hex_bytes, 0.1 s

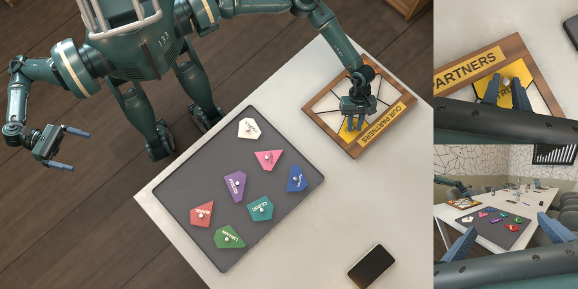R -520 1246 367, 96 7 -27, -24 -28 -93, 110. L 361 1484 503, 1 85 -52, -100 0 -3, 22. Base. Camera 2271, -8 95 29, 100 8 0

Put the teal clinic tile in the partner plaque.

8008008008008008000008198017CD8127F780BB60800800800
